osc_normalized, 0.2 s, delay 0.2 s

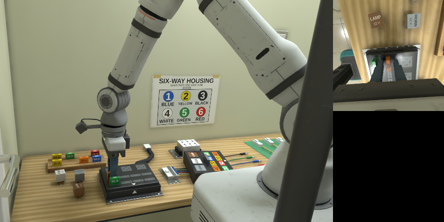R 392 344 56, 0 0 -100, 100 0 0, 24. Base. Camera -357 488 488, 89 -35 -30, -35 -93 7

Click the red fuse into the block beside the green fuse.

[0.127, 0.014, 0.134, 0.000, 0.000, 0.000, 0.57, 0.000, 0.000, 0.000]
